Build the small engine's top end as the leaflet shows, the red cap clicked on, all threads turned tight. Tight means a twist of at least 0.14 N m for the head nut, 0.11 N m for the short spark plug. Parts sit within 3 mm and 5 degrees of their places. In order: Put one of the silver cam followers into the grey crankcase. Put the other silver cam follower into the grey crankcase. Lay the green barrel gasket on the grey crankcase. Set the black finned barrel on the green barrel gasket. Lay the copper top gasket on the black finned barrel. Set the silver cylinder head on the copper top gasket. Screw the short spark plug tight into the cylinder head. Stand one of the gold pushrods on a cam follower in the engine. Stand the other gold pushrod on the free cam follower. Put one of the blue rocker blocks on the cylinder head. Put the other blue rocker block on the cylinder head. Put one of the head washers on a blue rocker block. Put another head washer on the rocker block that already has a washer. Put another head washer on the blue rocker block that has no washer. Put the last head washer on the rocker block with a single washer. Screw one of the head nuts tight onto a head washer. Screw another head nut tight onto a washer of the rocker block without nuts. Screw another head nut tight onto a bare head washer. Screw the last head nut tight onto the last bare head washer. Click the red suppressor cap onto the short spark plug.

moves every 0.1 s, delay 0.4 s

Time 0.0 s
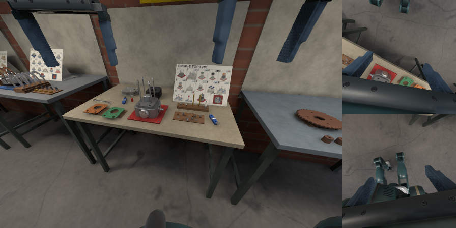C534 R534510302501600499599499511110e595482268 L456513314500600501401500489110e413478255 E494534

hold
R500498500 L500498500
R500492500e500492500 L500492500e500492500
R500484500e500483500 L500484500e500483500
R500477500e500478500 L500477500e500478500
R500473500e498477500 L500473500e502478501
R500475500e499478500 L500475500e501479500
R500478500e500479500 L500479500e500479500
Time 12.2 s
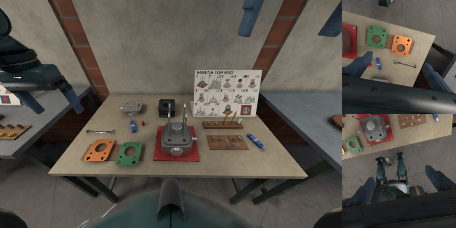C541 R541507299501600499600499501110e598479259 L418556315500600500400500499110e373520258 E500541

R502510510502503500500
R505522520504507500490
R507531529505509500500
R508536534506510499490
R508538536506511499500
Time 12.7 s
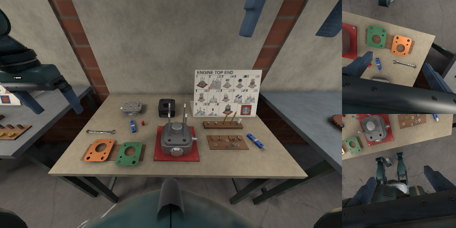C541 R542509301501600500600499499104e599480260 L418556315500600500400500499110e373520258 E500541

R508539537506512499490e505514517
R508539537507512499500e503513517
R509538536507512499491e501510515
R509537535507511498500e498508515
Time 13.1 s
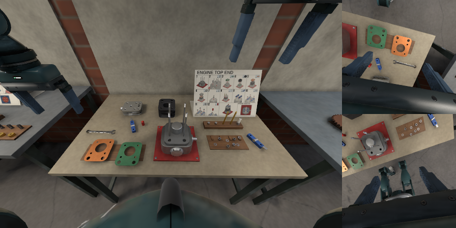C541 R545524314502600508599499484086e602484264 L418556315500600500400500500110e373520258 E500541

R509538536506511498490e495507516
R509539537506512498500e493508518
R509538536506512497490e495516523
R510538535507511497500e495519525
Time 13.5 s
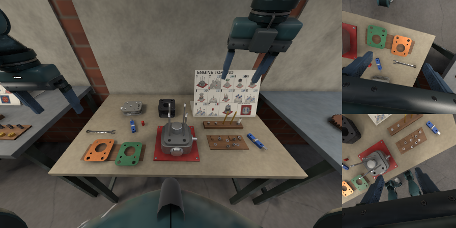C541 R548540330506598517594499467068e602489272 L418555315500600500400500500110e373520258 E500541

R510538536507511497491e493519525
R509538535506512497500e492522526
R509540532505512496490e491526527
R508542530506511496500e488524525
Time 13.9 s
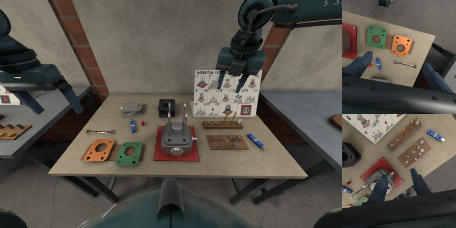C541 R553559347515596524586500450045e599495281 L418555315500600500400500500110e373520258 E500541

R508544528506511496494e489528524
R507545525505510496500e489530522
R506547522503508497500e487528520
R505548518502504498500e490530517
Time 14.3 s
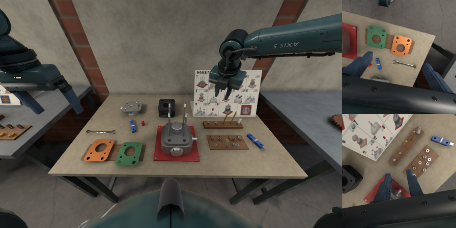C541 R556574359523593528578500437031e595505292 L418556315500600500400500500110e373520258 E500541

R504550514e495535514
R503551510e496535511
R502549507e493528509
R501540504e493522507
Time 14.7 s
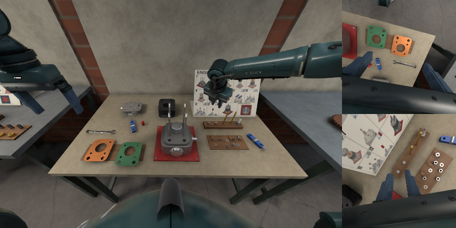C541 R559594368531591529570499429026e590518301 L418556315500600500400500500110e373520258 E500541

R500528502
R500515500
hold
R500500500
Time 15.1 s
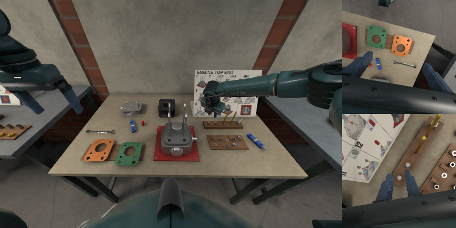C541 R560615372531591530570499429026e587531305 L418555315500600500400500500110e373520258 E500541

hold
hold
R499502500
R498504500
R497505500
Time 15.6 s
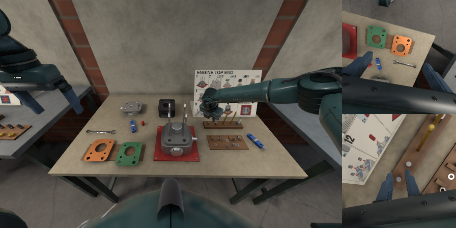C541 R560619372530591530570500429026e587533306 L418556315500600500400500500110e373520258 E500541

R497505501
R497506500
R498506500
R499506500
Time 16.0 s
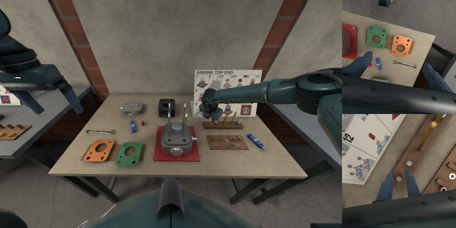C541 R559620372530591530570500429026e586534306 L418556315500600500400500500110e373520258 E500541

R500506500
R500506500
R500505500e501506500
R500504500e501505500
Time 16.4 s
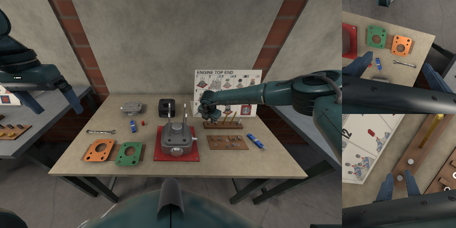C541 R558622372530591530570500429026e585535307 L418556315500600500400500500110e373520258 E500541

Re502503499
hold
hold
hold
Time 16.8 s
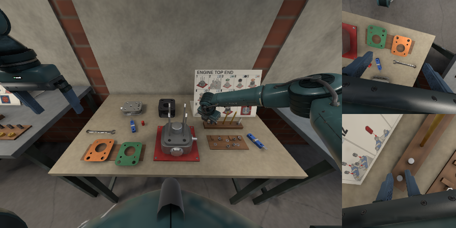C541 R558625372530591530570500429026e585538307 L418555315500600500400500500110e373520258 E500541

hold
R500503500
R499505499500501500474
R499504499
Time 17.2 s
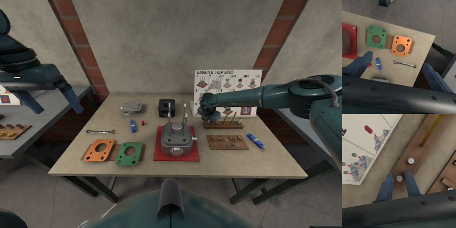C541 R558624372530591530570500429026e585538307 L418555315500600500400500500110e373520258 E500541

hold
R500501500
hold
hold
R500491500
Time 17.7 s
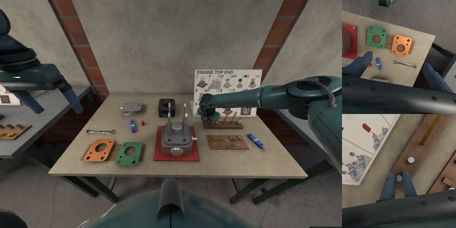C541 R558626372531590530570500428013e585538307 L418555315500600500400500500110e373520258 E500541

R500480500500499500500
R500468501500497500500
R500462500500495500500
R500454501500493500500
R500449500500491500500
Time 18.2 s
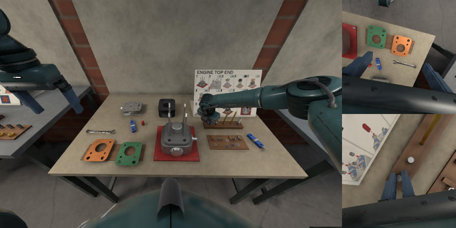C541 R558622372530590530570500429013e586536306 L418555315500600500400500500110e373520258 E500541

R499446501500490500500
R499446501500490500500
R499446501500490500500
R499446500500490500500e507476488
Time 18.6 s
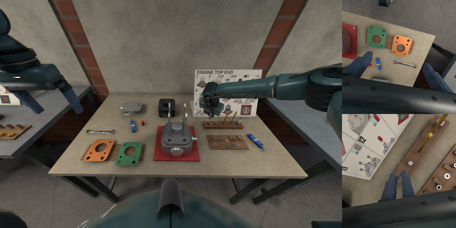C541 R558606372528590533576500435013e591526303 L418555315500600500400500500110e373520258 E500541

R500446500499491500500e505477488
R499446500499490500500e503479489
R498447499500490500500
R496449496500491500500
